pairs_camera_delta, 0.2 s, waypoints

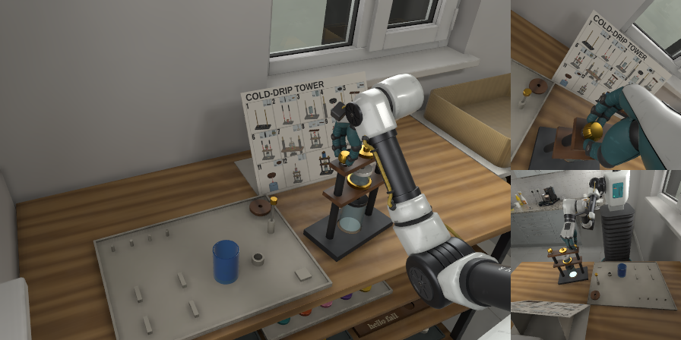R 199 -31 980, -4 80 59, -30 -58 76, 21, tips 14 29 124, 24 64 125, 6 65 126, -10 43 56, -22 42 51. Base. Camera 825, 4 -80 -60

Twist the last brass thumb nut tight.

position x=-1 y=+0 z=+0 rotation rx=-1.4 ry=+24.4 rz=+17.2 grip=-15 thumb thumb_x=+2 thumb_y=+11 thumb_z=-3 index index_x=-1 index_y=-3 index_z=-1 middle middle_x=+0 middle_y=-5 middle_z=-3 ring ring_x=+0 ring_y=+0 ring_z=+0 little little_x=+1 little_y=+0 little_z=+0 | base forward=+0 left=+0 turn_left=+0.0
